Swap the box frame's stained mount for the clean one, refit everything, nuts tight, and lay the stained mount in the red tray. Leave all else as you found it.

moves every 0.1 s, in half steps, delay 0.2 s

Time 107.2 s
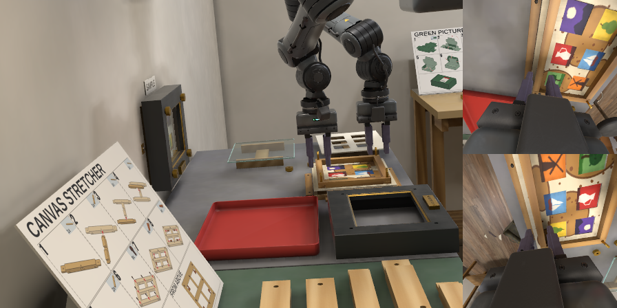C512 R583599671500600500400500509030e550502730 L544599652500600500600500491030e545497587

R500520500 L501520498
L500506500
hold
R500500500502500501470 L500498500500500500470
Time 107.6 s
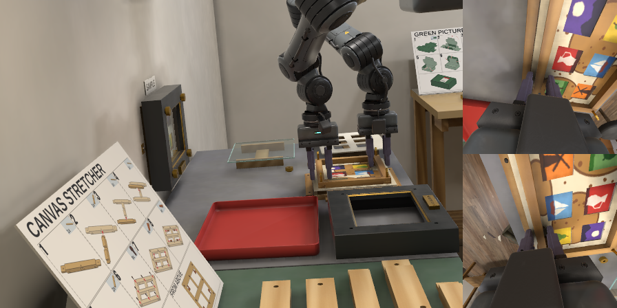C512 R584605671500600500400500509030e551504730 L544605652500600500600500491030e545499588

R500500500
L500500500
hold
hold
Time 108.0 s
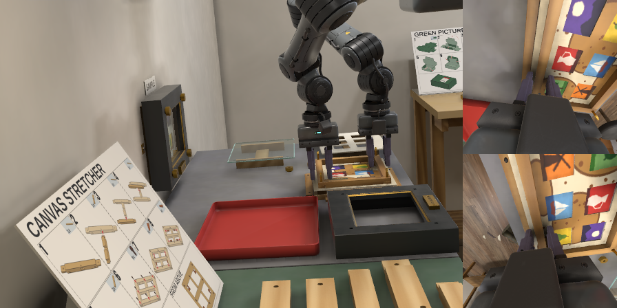C512 R584605671500600500400500509030e551504729 L544605652500600500600500491030e545499588

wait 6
L503502499
hold
hold
R500488500 L503490499
R500476500 L503478499
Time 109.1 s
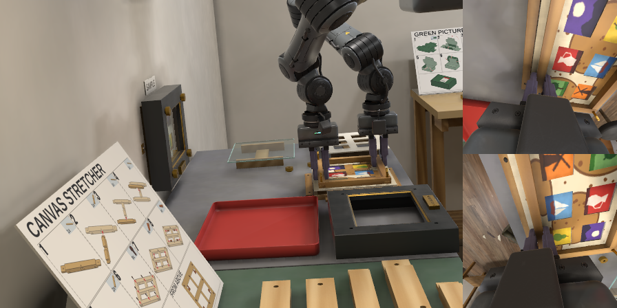C512 R584605671500600500400500509015e551504729 L544605652500600500600500491015e545499588

R498472499 L500472500
R500470500 L500470500
R500470500 L502470501
R498470499 L500468500
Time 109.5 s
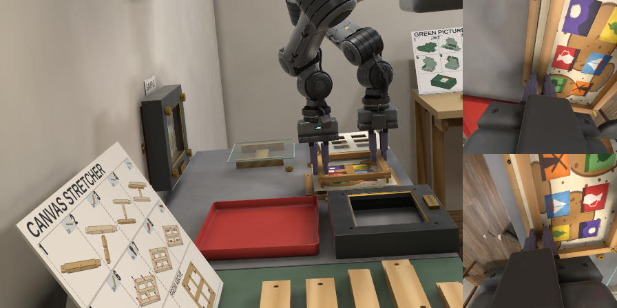C512 R584599671500600500400500509015e550502729 L544599652500600500600500491015e545497587

R494466500 L496466501e494478500
R482464503 L484464503e491474501
R452470506e484468524 L454472506e489476507
R422480509e482466536 L424480509e486480517
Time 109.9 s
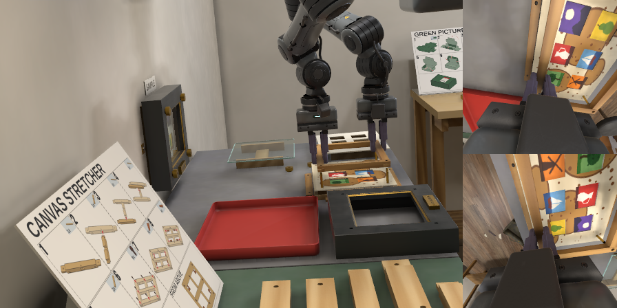C512 R583593671500600500400500509015e548497731 L543593652500600500600500491015e544492586

R402490513e484472543 L403488513e481484526
R395498515e487476540 L397496513e479488533
R395500513e490476532 L396500515
R393500512 L395500515
